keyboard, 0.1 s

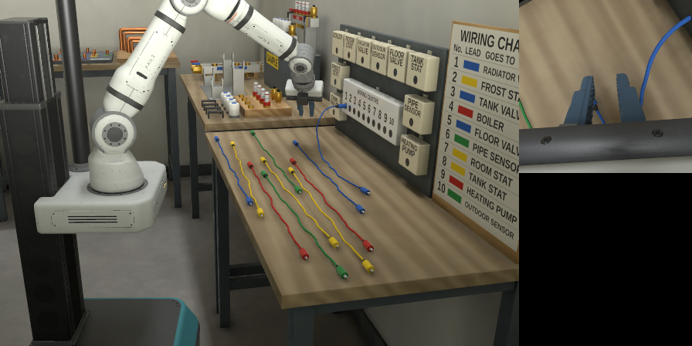R 152 414 1750, 13 82 55, 97 0 -23, 23. Base. Camera 526, 0 33 94, 100 0 0

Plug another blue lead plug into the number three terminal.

> a3 f6 s2 q4
